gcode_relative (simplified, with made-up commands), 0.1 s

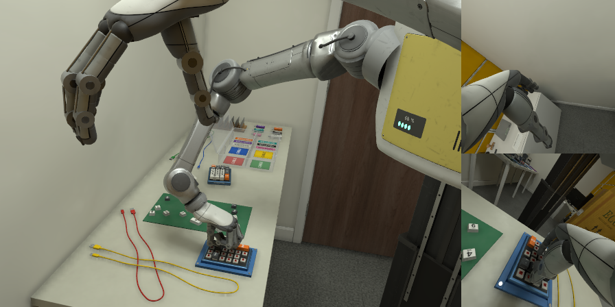R 334 -367 32, -9 9 -99, -71 69 13, 7, tips 17 35 119, 18 70 124, 6 47 80, -11 44 71. L 674 36 576, 0 0 -100, -100 0 0, 104, tips 9 10 133, 25 -112 135, 6 -113 135, -11 -113 131. Base. Camera 784 388 697, -47 -79 -39, -87 48 7

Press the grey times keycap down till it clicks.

T1 G91 G1 X0.3 Y0.4 Z10.8 A-2.7 B-2.7 C0.1 S18.6
T1 M100 (thumb) 0.0 -2.0 0.0
